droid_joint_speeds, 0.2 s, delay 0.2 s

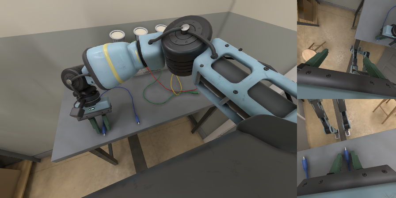R joints 131 -7 -114 71 -46 79 66, 422 84 865, -43 0 -90, 0 100 0, 28. L joints 19 120 43 119 -49 99 -134, 350 328 1135, 0 0 -100, 0 -100 0, 110. Torso joints 367. Base. Head -20 51. Camera 200 -26 1262, 59 -22 -78, -35 -94 0

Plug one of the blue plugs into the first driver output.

[0.00, 0.00, 0.00, 0.00, 0.00, 0.00, 0.00, 1.00, 0.00, 0.00, 0.00, 0.00, 0.00, 0.00, 0.00, 0.00, 0.000, 0.000, 0.000, 0.00, 0.00, 0.00]
